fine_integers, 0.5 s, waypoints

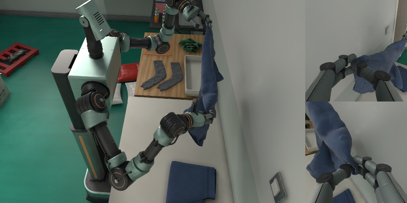R 579 -233 568, 68 60 -42, 73 -60 34, 0, tips 0 -8 146, 12 3 147, -12 4 148. L 580 183 734, 72 -62 -31, -69 -66 -29, 0, tips 0 -2 144, 12 -7 149, -12 -8 142. Base. Camera 373 -867 1336, -4 67 -74, 100 7 1
57936,-23251,56783,-21328,-13075,-15784,0,0,-805,14594,1151,293,14669,-1152,406,14804,57974,18312,73400,20684,-11501,16890,0,0,-227,14368,1152,-729,14884,-1151,-774,14176,0,0,0

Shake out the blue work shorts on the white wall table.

57324,-22583,57161,-21334,-13125,-15831,14,0,2308,12580,1152,-2087,13220,-1151,-2387,13117,57291,19162,73577,20607,-11451,16985,0,0,-2738,12516,1151,2445,13104,-1151,-128,13860,-165,153,0
